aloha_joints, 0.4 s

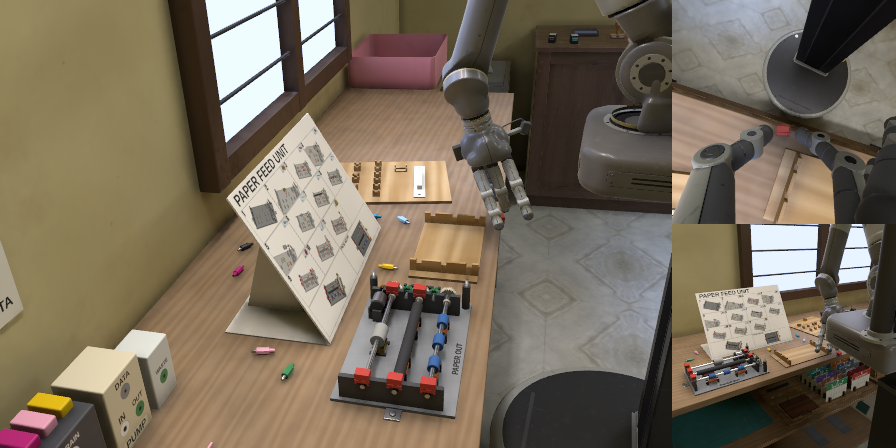R joints 8 27 7 140 -29 37 -104, 320 -38 59, -29 -11 -95, -37 93 0, 29, tips 0 -27 176, 30 125 157, 0 25 178, -30 124 158. Torso joints 783. Base. Camera 146 1275 686, 35 -81 -46, -93 -37 -6
[0.135, 0.476, 0.121, 2.437, -0.501, 0.644, -1.821, 0.19, 0.000, -0.027, 0.176, 0.030, 0.125, 0.157, 0.000, 0.025, 0.178, -0.030, 0.124, 0.158, 0.783, 0.000, 0.000, 0.000]

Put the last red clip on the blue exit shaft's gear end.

[0.127, 0.481, 0.113, 2.441, -0.505, 0.623, -1.801, 0.19, 0.000, -0.027, 0.176, 0.030, 0.125, 0.157, 0.000, 0.025, 0.178, -0.030, 0.124, 0.158, 0.783, 0.000, 0.000, 0.000]
